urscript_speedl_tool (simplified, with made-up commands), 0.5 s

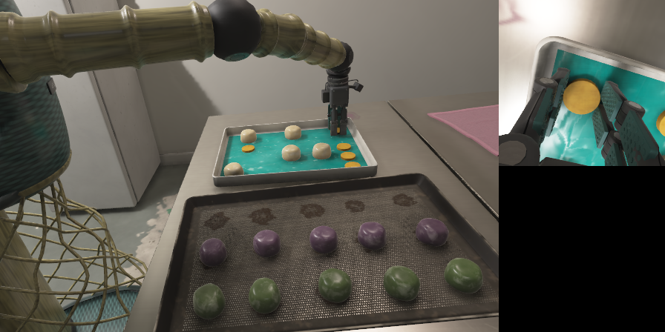R 244 472 1040, 0 100 0, -4 0 -100, 39. Base. Camera 496, -5 49 87, 99 11 0

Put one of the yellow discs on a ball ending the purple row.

speedl(in_tool([0.003, 0.016, -0.103, 0.00, 0.00, 0.00]), a=5)
rq_move(173)
set_base([0.000, 0.000, 0.000])
